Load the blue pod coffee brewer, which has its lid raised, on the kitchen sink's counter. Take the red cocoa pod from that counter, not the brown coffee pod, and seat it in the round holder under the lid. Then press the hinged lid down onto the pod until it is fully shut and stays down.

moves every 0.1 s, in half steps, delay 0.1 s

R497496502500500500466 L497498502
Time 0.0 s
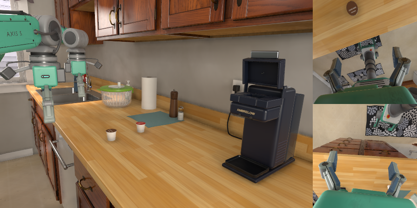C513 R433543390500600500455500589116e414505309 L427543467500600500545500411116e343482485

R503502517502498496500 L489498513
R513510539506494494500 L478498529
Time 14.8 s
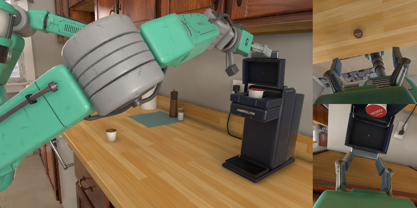C513 R580497420581520555444501583060e489505322 L452543478500600500557500418116e368473475

R557488546510500485500e528528572
R553498543507500491500e524526572
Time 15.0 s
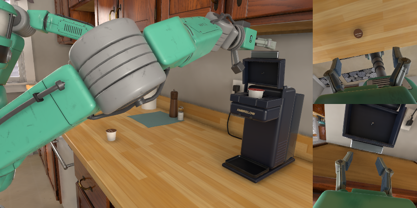C513 R585493423582510556444501583060e491506326 L452543478500600500557500418116e368473475

R541502531502500496500
R517504513500500500500
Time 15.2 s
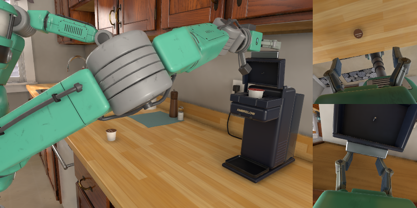C513 R591494428582506556443500582060e493508334 L453543478500600500557500418116e368474475

R497510499498500504500
R485510490496500505500
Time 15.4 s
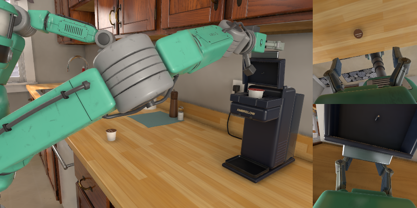C513 R594494430582506557443500582060e493509337 L453543478500600500557500418116e368473475

R480510486492500510500
R473516481488500516500
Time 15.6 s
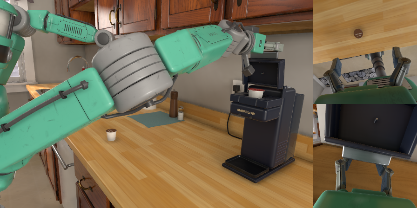C513 R593495429582508557443500582060e493508336 L452543478500600500557500418116e368473475

R466520478486500520500
R462526474484500521500
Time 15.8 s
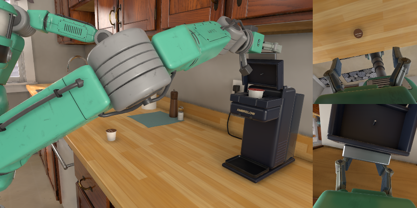C513 R590496427581515556443500582060e492507334 L452543478500600500557500418116e368473475

R458530471483500522500
R458532471484500523500
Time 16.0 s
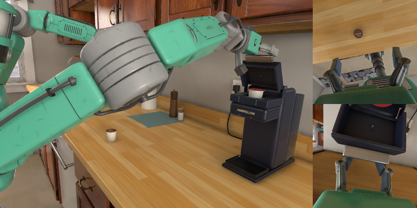C513 R587499424580524555443500582060e491506330 L452543478500600500557500418116e368473475

R458530476484500523500
R461532477484500523500e500504488
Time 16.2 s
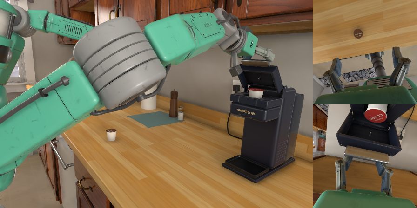C513 R583503421578534553443500582060e490504327 L452543478500600500557500418116e368473475

R463536480484500521500
R472540484490500515500
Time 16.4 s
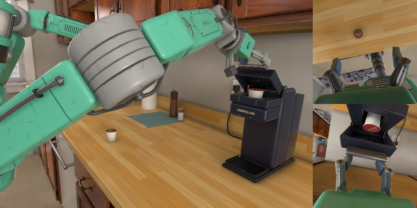C513 R579507419574543551443500582060e489504325 L452543478500600500557500418116e368473475

R480538489
R484534493
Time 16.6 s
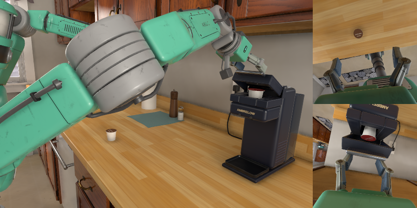C513 R576512417572550549443500582060e489505323 L452543478500600500557500418116e368474475

R488528495
R492524498
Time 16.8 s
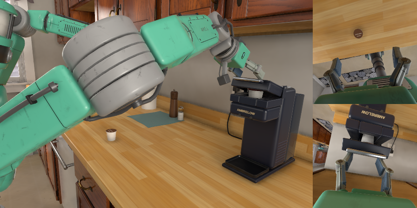C513 R575516416571550549443500582060e489505321 L452543478500600500557500418116e368474475

R495520499
R495514499
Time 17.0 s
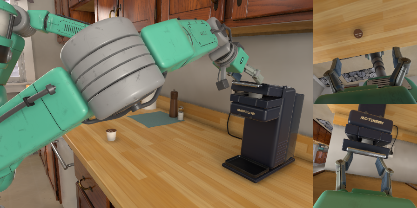C513 R574519416571550549443500582060e489506319 L452543478500600500557500418116e368473475

R496508500
R496504500
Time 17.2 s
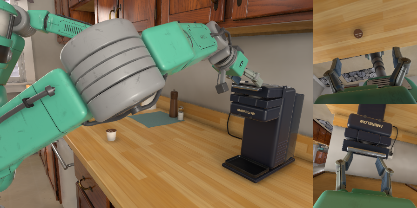C513 R574521416571550549443500582060e489507319 L452543478500600500557500418116e368473475

R496504500
R497504499
